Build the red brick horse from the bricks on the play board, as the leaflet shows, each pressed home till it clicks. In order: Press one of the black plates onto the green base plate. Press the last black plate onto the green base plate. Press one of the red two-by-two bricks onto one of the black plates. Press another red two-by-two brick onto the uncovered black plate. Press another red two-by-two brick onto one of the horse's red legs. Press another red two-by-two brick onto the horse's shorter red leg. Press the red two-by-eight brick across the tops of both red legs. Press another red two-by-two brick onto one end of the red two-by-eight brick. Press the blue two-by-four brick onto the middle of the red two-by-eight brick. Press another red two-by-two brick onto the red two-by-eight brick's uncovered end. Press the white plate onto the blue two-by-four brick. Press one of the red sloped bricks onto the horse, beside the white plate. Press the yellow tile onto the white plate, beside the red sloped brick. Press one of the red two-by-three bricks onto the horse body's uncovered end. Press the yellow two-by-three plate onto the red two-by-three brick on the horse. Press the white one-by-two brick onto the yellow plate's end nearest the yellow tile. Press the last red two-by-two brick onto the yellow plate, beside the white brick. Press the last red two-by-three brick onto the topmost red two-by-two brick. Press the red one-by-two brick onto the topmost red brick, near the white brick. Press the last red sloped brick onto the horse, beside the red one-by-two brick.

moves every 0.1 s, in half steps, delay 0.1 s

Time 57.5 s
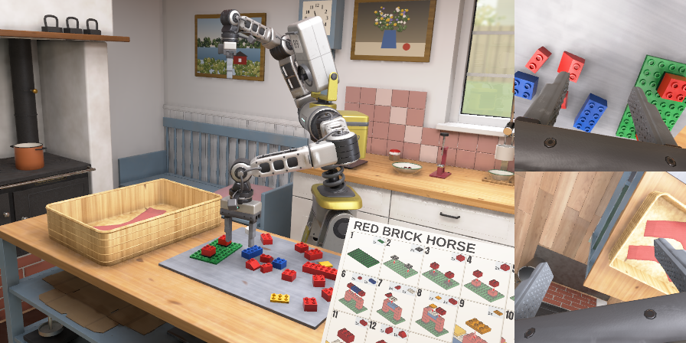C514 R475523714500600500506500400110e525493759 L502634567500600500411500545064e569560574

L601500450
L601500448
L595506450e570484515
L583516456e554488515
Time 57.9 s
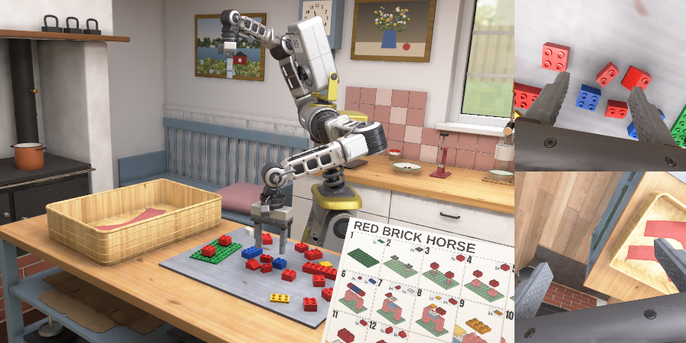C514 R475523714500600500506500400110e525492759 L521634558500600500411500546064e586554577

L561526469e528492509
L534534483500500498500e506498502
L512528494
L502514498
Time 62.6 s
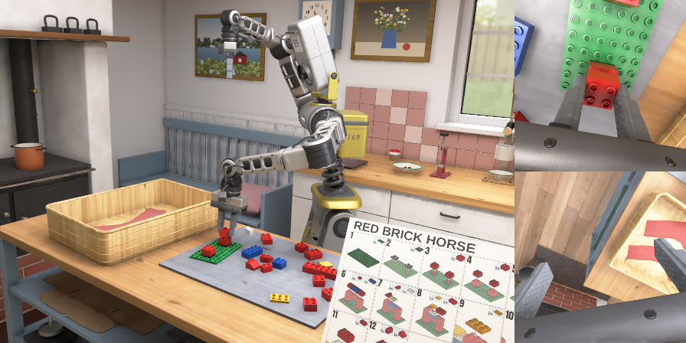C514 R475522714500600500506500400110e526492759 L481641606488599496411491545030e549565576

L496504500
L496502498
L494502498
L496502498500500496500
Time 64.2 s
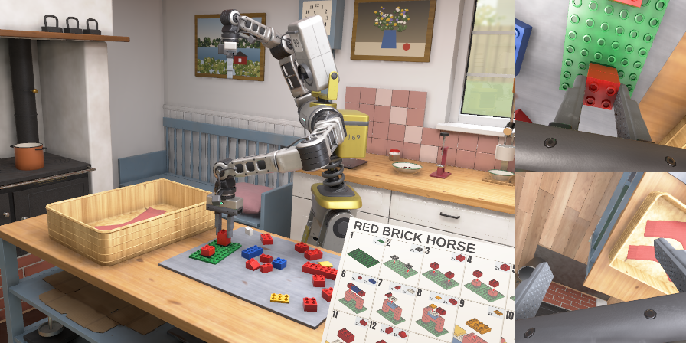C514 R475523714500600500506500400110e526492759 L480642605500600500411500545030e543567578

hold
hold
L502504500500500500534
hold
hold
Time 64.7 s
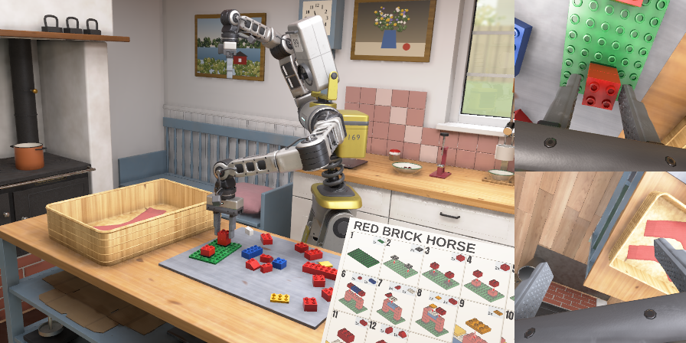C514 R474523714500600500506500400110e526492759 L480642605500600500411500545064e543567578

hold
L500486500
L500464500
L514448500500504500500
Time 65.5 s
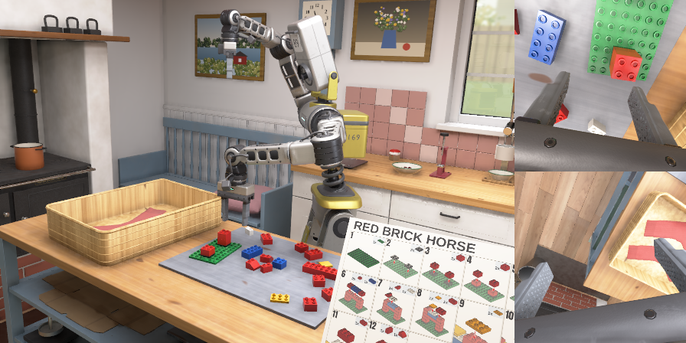C514 R475523714500600500506500400110e525492759 L496630605500600499417500556064e558562575

L606508496502522500500
L608508496502524500500
L608510496500524498500e604474510
L608510496500522498500e602478522
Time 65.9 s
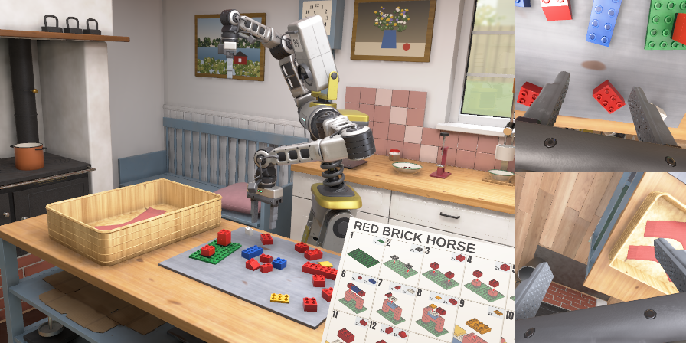C514 R475523714500600500506500400110e525492759 L517632604500600500427500568064e580556575

L606508496500522500500
L600512496500522500500
L586522496500520498500
L560532497500514498500
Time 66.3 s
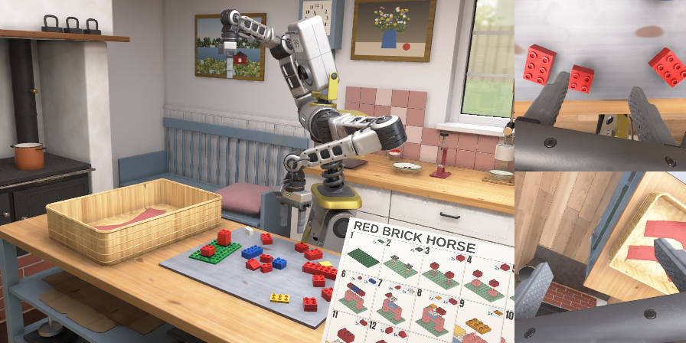C514 R475522714500600500506500400110e525492759 L538635603500600500439500579064e599548583

L532536499500508500500e512498508
L512528500e498508500
Le494504498
L500502498
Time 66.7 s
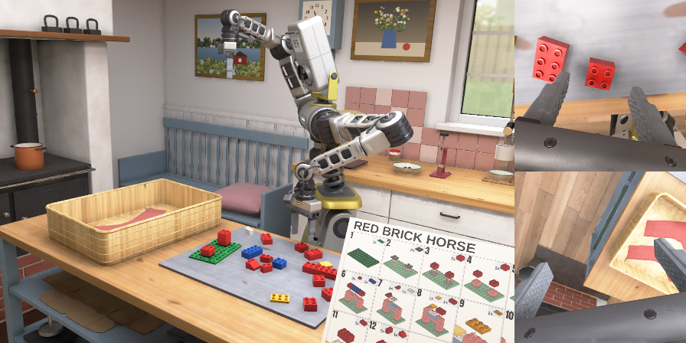C514 R475523714500600500506500400110e526492759 L542640603500600500442500581064e601548583

hold
hold
L500500500500500500479
hold
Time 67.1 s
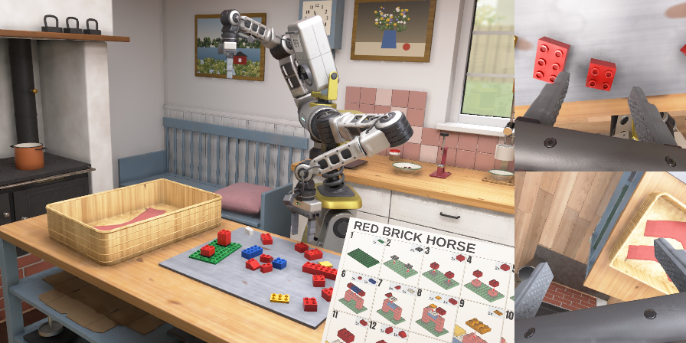C514 R474523714500600500506500400110e526492759 L542640603500600500441500581055e601548583

hold
hold
L500512500
L500534500
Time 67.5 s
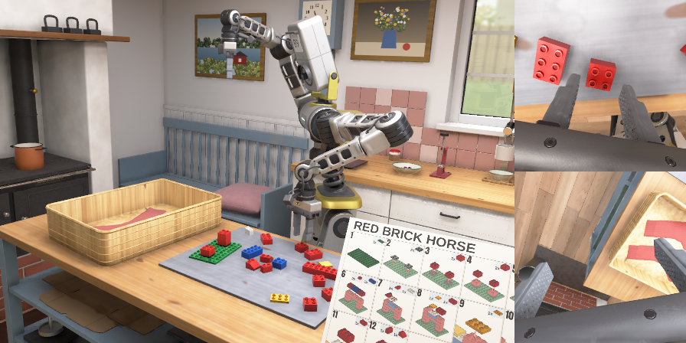C514 R475523714500600500506500400110e526492759 L542641603500600500441500581043e600548583

L498546500
L498542500
L500528500
L502512500
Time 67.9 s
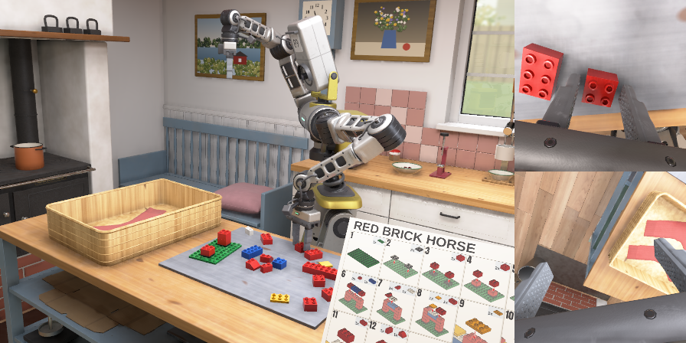C514 R474523714500600500506500400110e526492759 L542650603500600500441500581043e594550580

hold
hold
L500500500500500500460
L500500500500500500460
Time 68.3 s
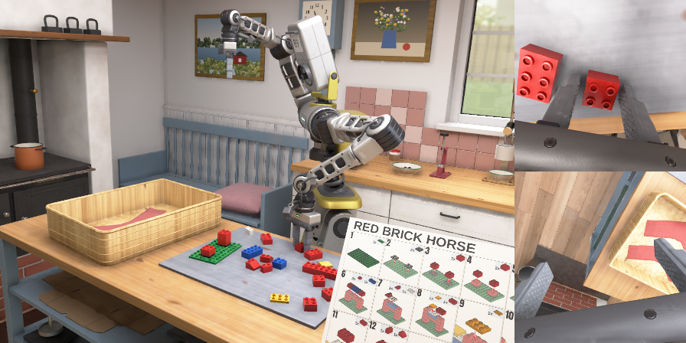C514 R474523714500600500506500400110e526492759 L542650603500600500441500581031e594550580

L500500500500500500469
hold
L500488500
L500466500e524492512
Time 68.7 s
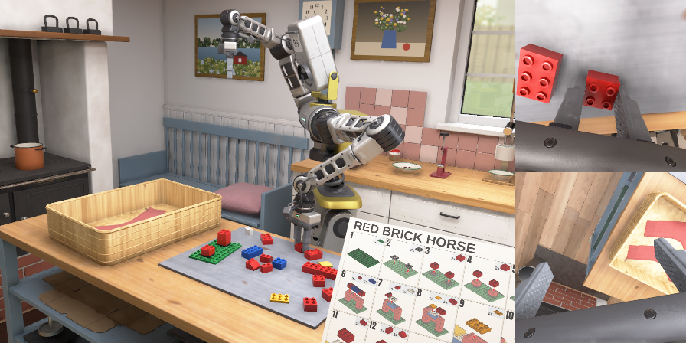C514 R474523714500600500506500400110e526492759 L542649603500600500441500581030e594550580

L478456494500496500500e518498506
L444462485500490500500e480518492
L414474478500486498500e448530475
L402482474500482498500
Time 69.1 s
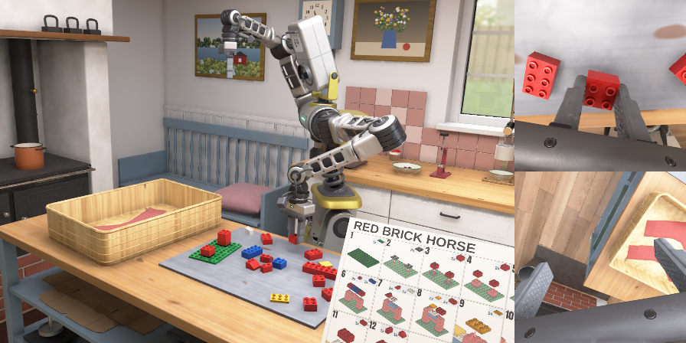C514 R475523714500600500506500400110e526492759 L532641600500600500436500577030e592553579

L400484474500480500500
L402484476500480502500
L400484474500482502500
L400486474500482500500
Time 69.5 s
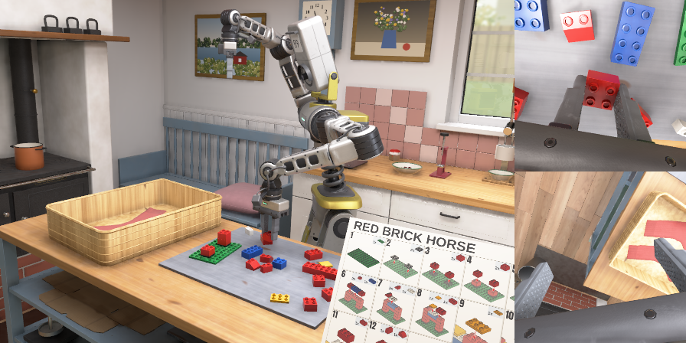C514 R475523714500600500506500400110e526492759 L507637594500600500425500566030e575558575

L400486474500482500500
L400486474498480500500
L400486474498480502500
L402486476500482502500e418508510
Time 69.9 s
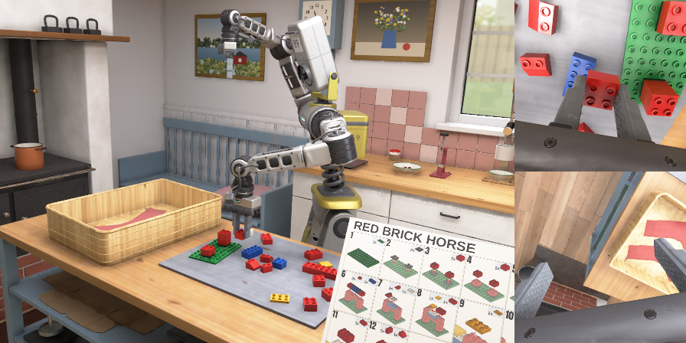C514 R475523714500600500506500400110e526492759 L489635589500600500417500556030e557562575

L408486476500484500500
L416490478498484500500
L436500483498488502500
L460510489
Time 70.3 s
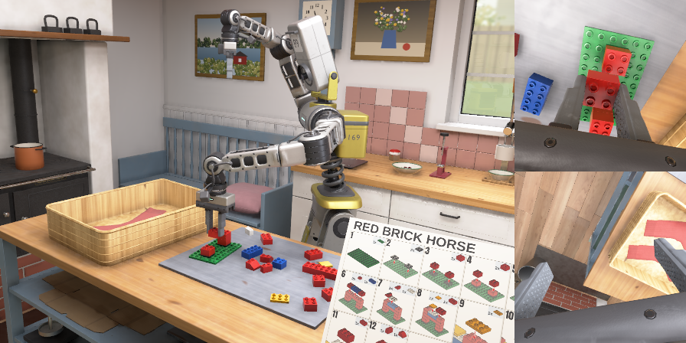C514 R474523714500600500506500400110e526492759 L471633585501600500411500546030e542564578

L480514494500498500500
hold
hold
hold
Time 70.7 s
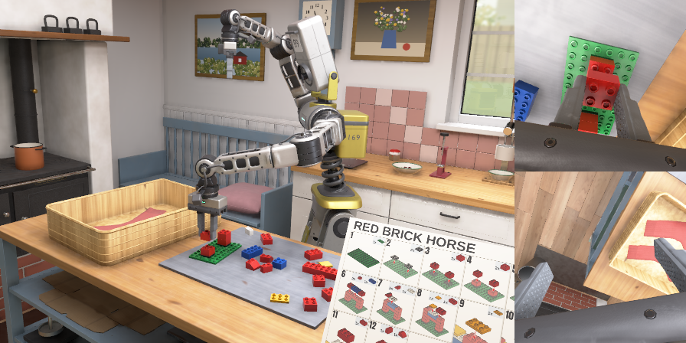C514 R475523714500600500506500400110e526492759 L469635584500600500411500545030e539565579

hold
hold
L500518500
L500534500
L498532498504500488500
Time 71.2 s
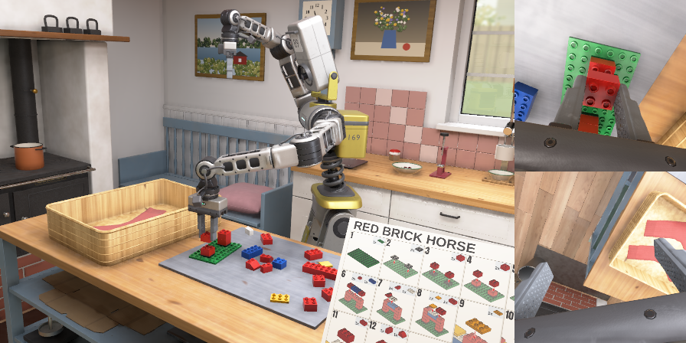C514 R475523714500600500506500400110e526492759 L469639584502600501411501545030e538566580

L496516498506500476500
L494506500504500482500
L498504500
L504502500
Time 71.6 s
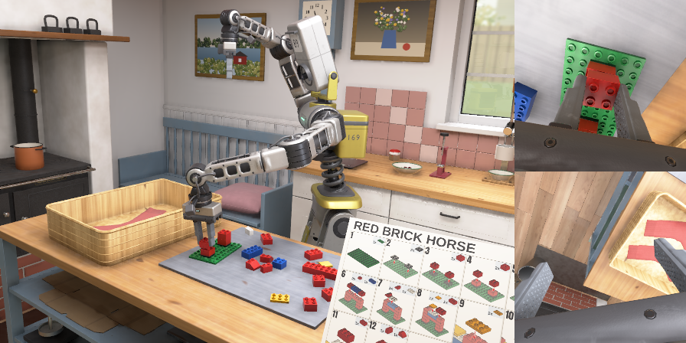C514 R474523714500600500506500400110e526492759 L468641584512599504411509545030e531568583

L506502502500500500500
L504502502
L504502502
L504502502498500508500
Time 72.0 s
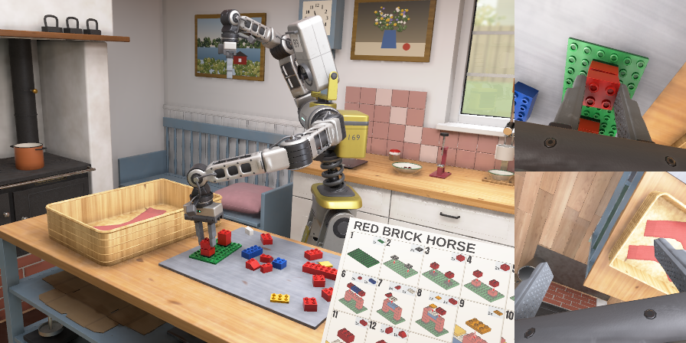C514 R474523714500600500506500400110e526492759 L469641584512599504411509545030e532568583

L504502500496500516500
L502504498496500516500
L500506498496500512500
L500514498
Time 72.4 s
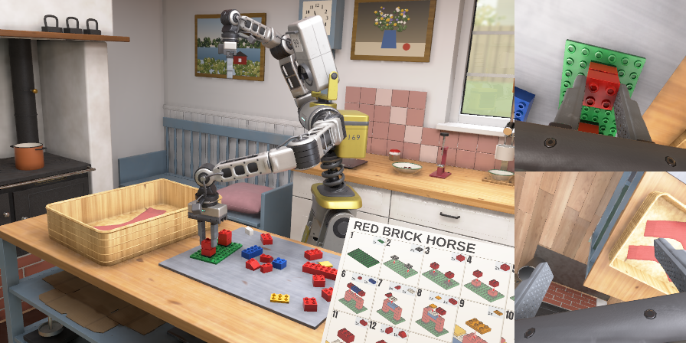C514 R475522714500600500506500400110e526492759 L469641584501600500411501545030e538567580

L502522498
L502524498
L502518498
L500510500
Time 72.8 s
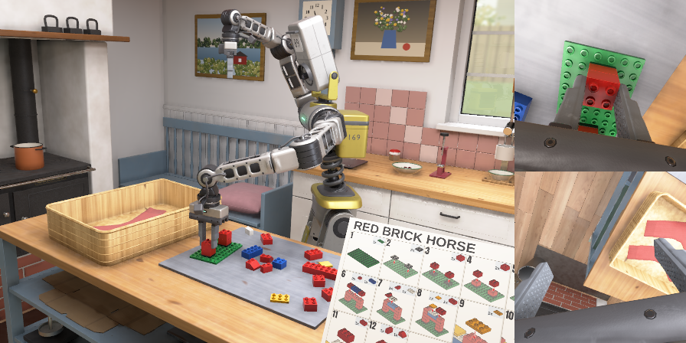C514 R475522715500600500506500400110e526492759 L469642584500600500411500545030e538567580

L498504500500500500500
hold
L498502500
hold
hold
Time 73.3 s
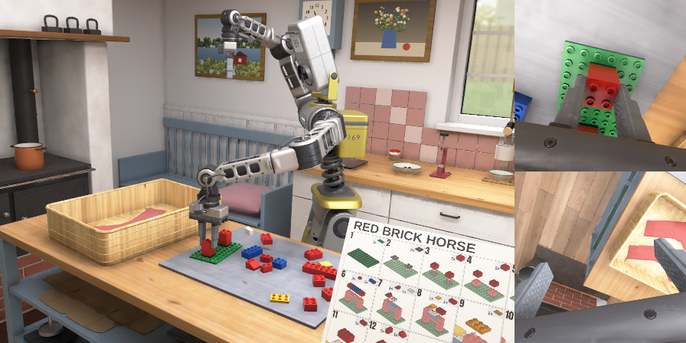C514 R475523714500600500506500400110e526492759 L469642584500600500411500545030e538567580

L498502500500500500534
hold
hold
hold
L500488500
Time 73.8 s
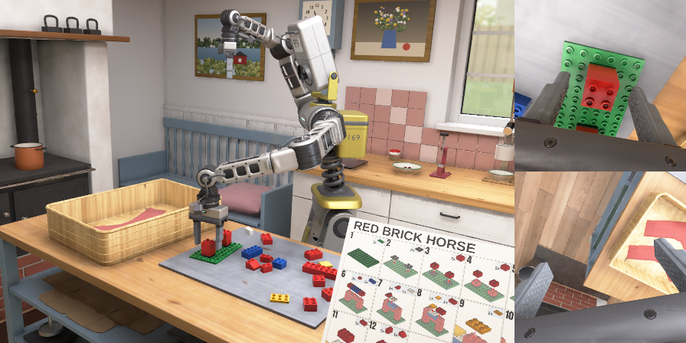C514 R474523714500600500506500400110e526492759 L469642584500600500411500545064e538567580

L500464500
L514452496500494500500
L538458489500482500500
L558474483500472500500
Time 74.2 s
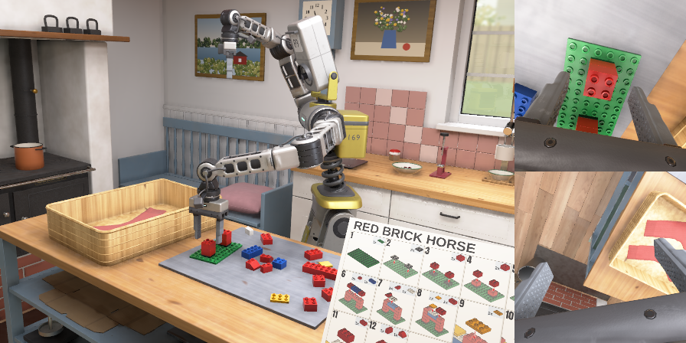C514 R474523714500600500506500400110e526492759 L471635584500600500409500542064e543565578

L570488481502466500500
L572500481502462500500
L572504479500462498500
L572504479500464498500
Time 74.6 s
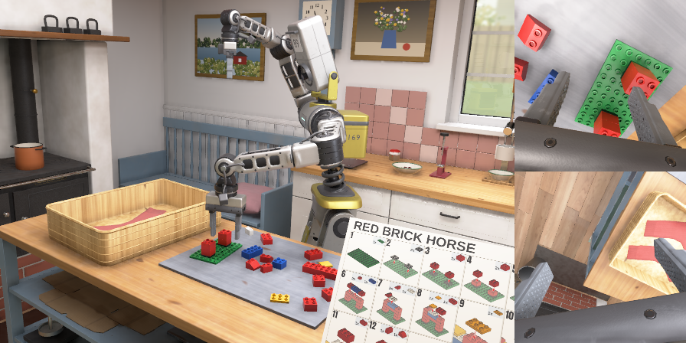C514 R475523714500600500506500400110e526492759 L486633580499600500402499517064e558562574

L574504479500464500500
L574502479500462500500
L572502479500462500500
L570502481502464500500e566488505
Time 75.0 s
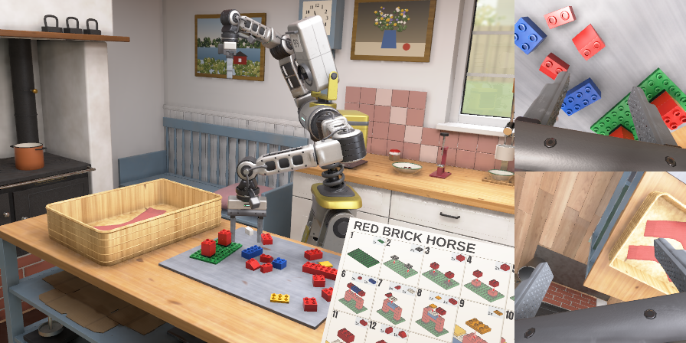C514 R475523714500600500506500400110e525492759 L502634575500600500401500489064e573558574

L572504481502464498500e566494507
L572504479500464498500
L572504479500464500500
L574504479500462500500
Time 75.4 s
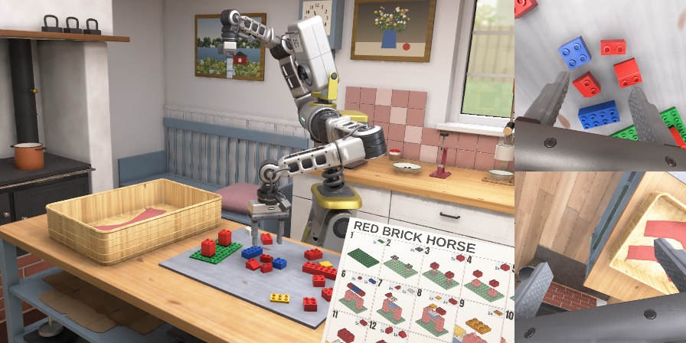C514 R475523714500600500506500400110e525492759 L517634571500600500407500463064e587556577

L574502481500462500500
L572502481500464500500
L572502479500464500500
L572502479500462498500e555488529
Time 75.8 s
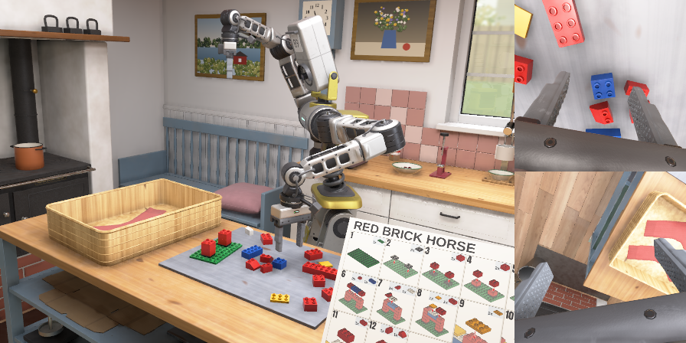C514 R475523714500600500506500400110e526492759 L533635567499600500421499439064e600552582

L572504481500462498500e549492529
L570506481500464500500e543492529
L570510479500464500500e541492529
L556518483500472500500
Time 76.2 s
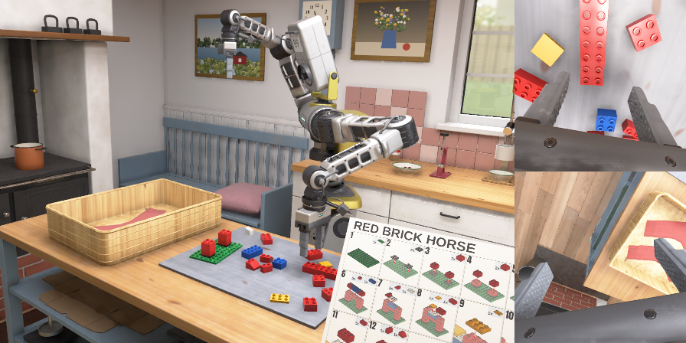C514 R475523714500600500506500400110e526492759 L549636563500600500441500419064e610550589

L534526491500484500500
L514524496
L504512498
L500502500500500500500
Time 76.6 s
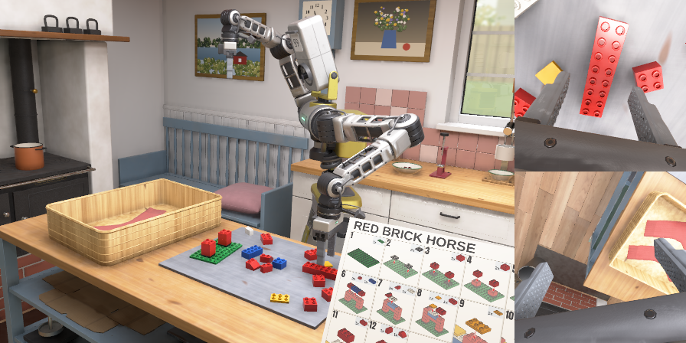C514 R474523714500600500506500400110e526492759 L555640561500600500450500413064e611550590

hold
L500500500
L500500500500500500479
hold
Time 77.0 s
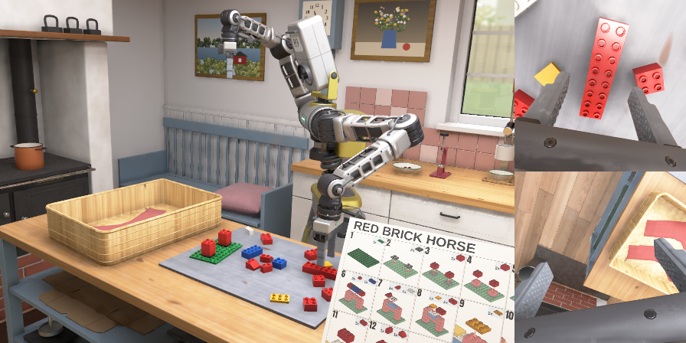C514 R474523714500600500506500400110e526492759 L555640561500600500450500413049e611550590

L500500500
hold
L500512500
L500534500
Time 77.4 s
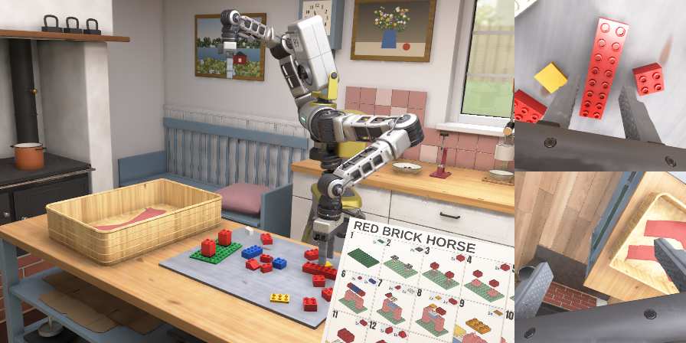C514 R475523714500600500506500400110e526492759 L555641561500600500450500413043e611550590

L500544500
L500542500
L500528500
L502512500
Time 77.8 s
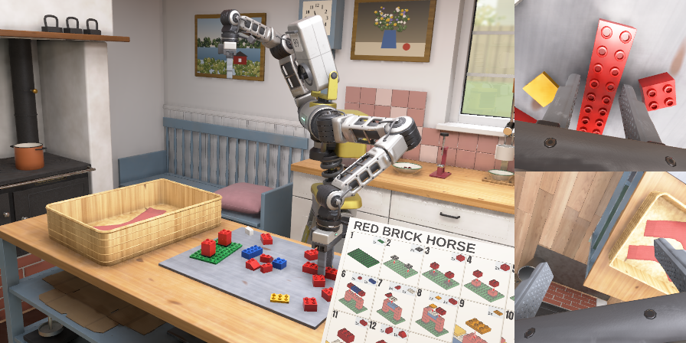C514 R474523714500600500506500400110e526492759 L555650561500600500450500413043e608552587

hold
L500500500
hold
L500500500500500500460
L500500500500500500460
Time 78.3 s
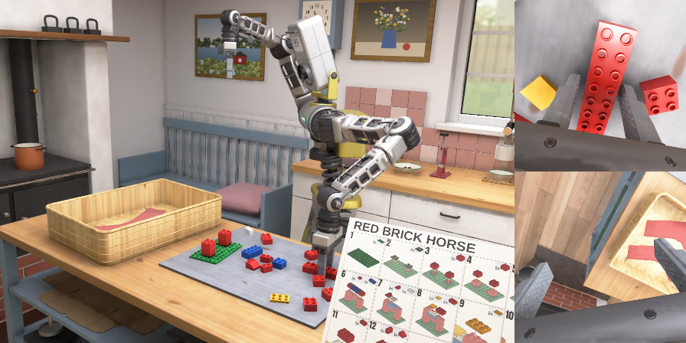C514 R474523714500600500506500400110e526492759 L555650561500600500450500413038e608552587

L500500500500500500490
L500500500500500500490
L500488500500500500490
L498466502e514496510
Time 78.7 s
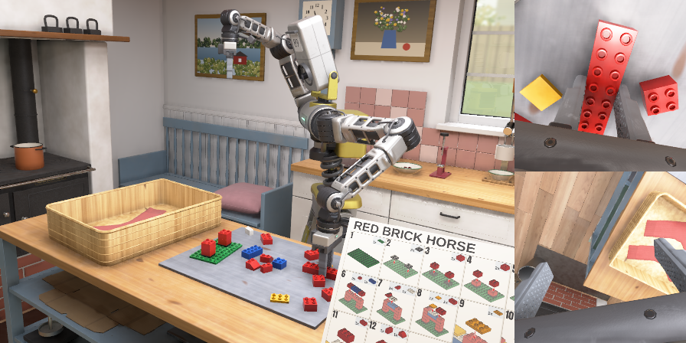C514 R474523714500600500506500400110e526492759 L555648561500600500450500413030e608552587

L484456508500506500500e510496508
L460464517500518500500e494498496
L442478525500530498500
L431486527500536500500
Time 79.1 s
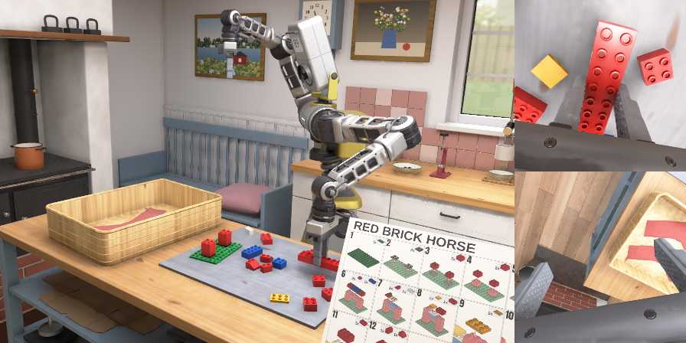C514 R475522714500600500506500400110e526492759 L548642564500600500440500420030e607551587

L433490529502536500500
L433490529500536500500
L433490529500538500500
L433492529500538500500
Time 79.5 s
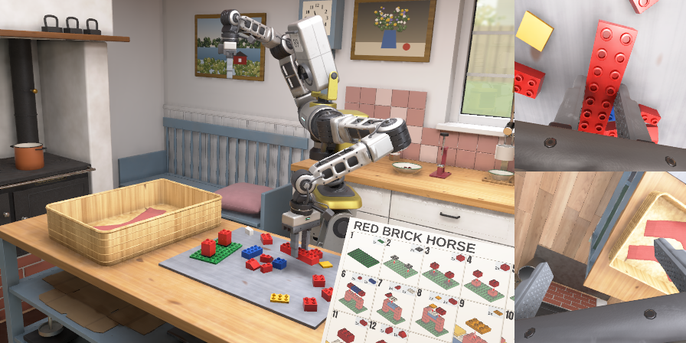C514 R475523714500600500506500400110e526492759 L533639570500600500420500440030e597553581

L435492529500536500500e450518479
L433490529500536502500e450520481
L433490527500536502500e448514485
L433490527500536500500
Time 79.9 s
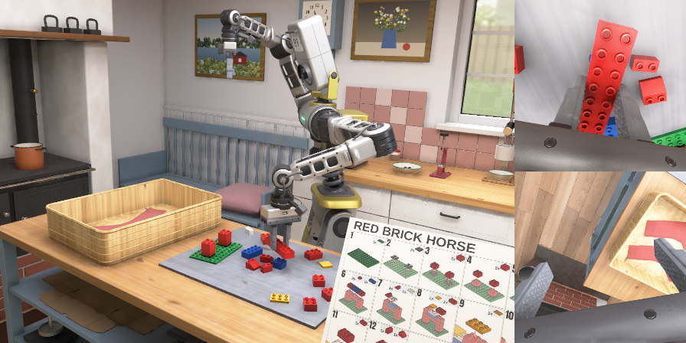C514 R475522714500600500506500400110e526492759 L519637576500600500407499464030e586556577

L435492529500536500500
L433490529500538500500
L433490529500538500500
L433490529500536500500
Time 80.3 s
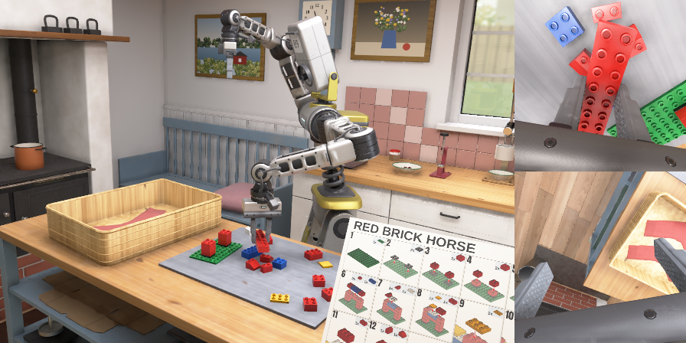C514 R475523714500600500506500400110e525493759 L505635582500600500400500491030e573559574

L433490527500536500500
L433492529500536502500
L433490529500536502500
L435490527500536500500e432502505
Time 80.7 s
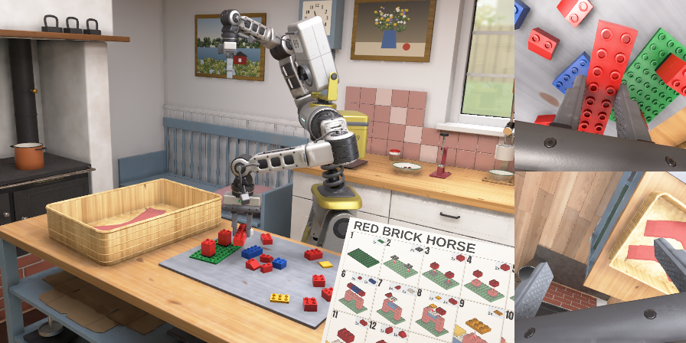C514 R475523714500600500506500400110e525493759 L489633589500600500402500521030e560562574

L435492527500536500500
L433494527500536502500
L445502525500530500500
L464510517500516500500
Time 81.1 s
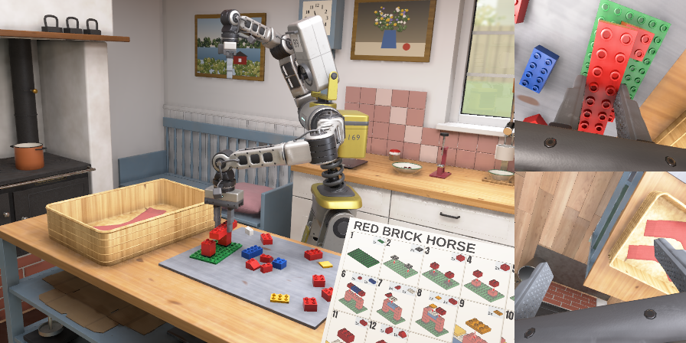C514 R474523714500600500506500400110e526492759 L477632594500600500409500542030e546562577

L480514508500506502500
hold
L500502502500500500500
hold
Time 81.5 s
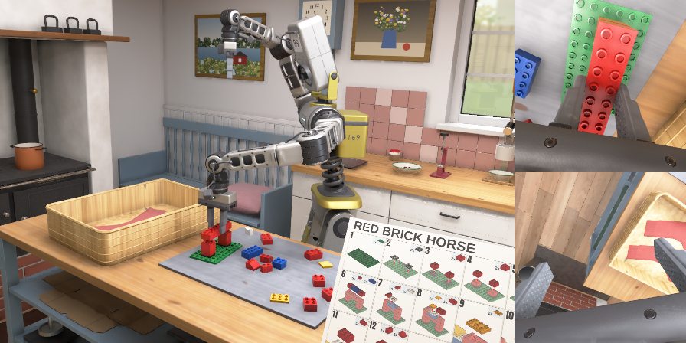C514 R475523714500600500506500400110e526492759 L475634595500600500411500545030e543563578

L500500500
L500502500502500506500
L504506500508500514500
L506508500508500516500
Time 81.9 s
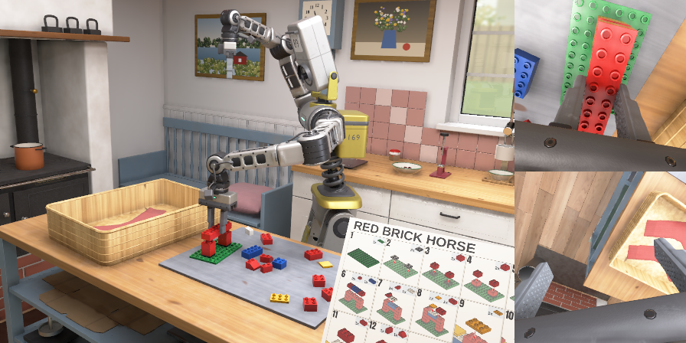C514 R474523714500600500506500400110e526492759 L475635595495600502411495545030e546563577

L504506500
L500504500
L496504500
L494502498
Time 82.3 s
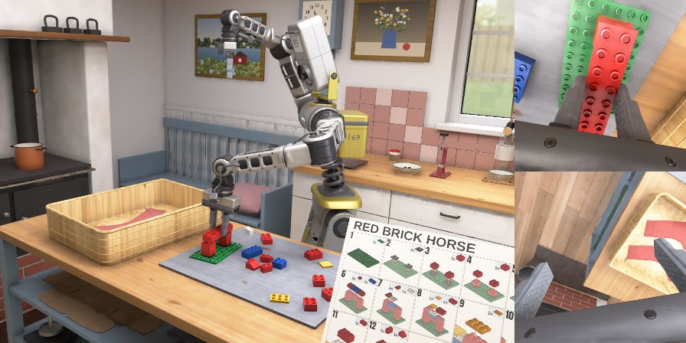C514 R474523714500600500506500400110e526492759 L475636595491600504411490545030e548563576

L494502498
L496502500500500498500
L498502500496500492500
L498502500494500488500
